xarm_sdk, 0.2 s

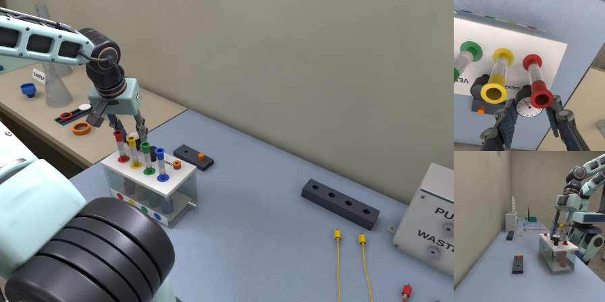R 385 421 939, 29 19 -94, -55 84 0, 40. Base. Camera -39 -191 1443, 64 46 -62, 60 -80 2
arm.set_servo_cartesian([385.5, 420.7, 938.7, -179.9, 20.1, -146.7])
arm.set_gripper_position(244)
base.move(0.0, 0.0, 0.0)

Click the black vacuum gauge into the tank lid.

arm.set_servo_cartesian([383.5, 420.0, 926.7, -179.7, 19.6, -146.5])
arm.set_gripper_position(172)
base.move(0.0, 0.3, 0.0)
